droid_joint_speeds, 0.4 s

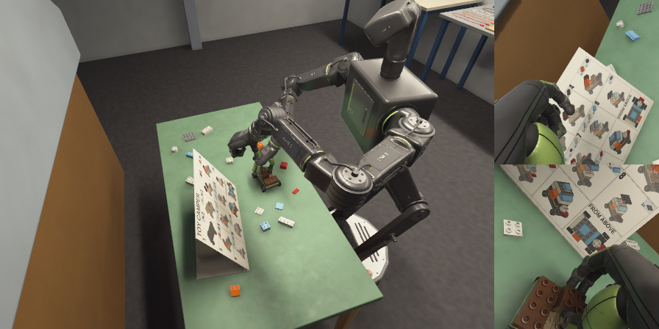R joints 48 41 -82 116 19 -66 65, 423 -89 819, 1 1 -100, 95 31 1, 25, tips 16 26 124, 24 67 125, 6 67 125, -10 43 56, -22 42 51. L joints 96 38 -86 105 74 -67 41, 517 72 1080, 0 0 -100, -86 50 0, 40, tips 15 -9 115, 15 -85 117, 7 -44 74, -10 -40 66, -21 -39 60. Torso joints 456. Base. Camera 567 828 1773, -5 -72 -69, -99 12 -5

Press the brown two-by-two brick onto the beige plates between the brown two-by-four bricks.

[-0.02, -0.01, 0.00, -0.02, -0.02, 0.02, 0.00, 0.89, 0.000, 0.000, 0.000, 0.000, 0.000, 0.000, 0.000, 0.000, 0.000, 0.000, 0.000, 0.000, 0.000, 0.000, 0.000, 0.00, 0.00, 0.00, 0.00, 0.00, 0.00, 0.00, 0.58, 0.000, 0.000, 0.000, 0.000, 0.000, 0.000, 0.000, 0.000, 0.000, 0.000, 0.000, 0.000, 0.000, 0.000, 0.000, 0.000, 0.000, 0.000, 0.000]
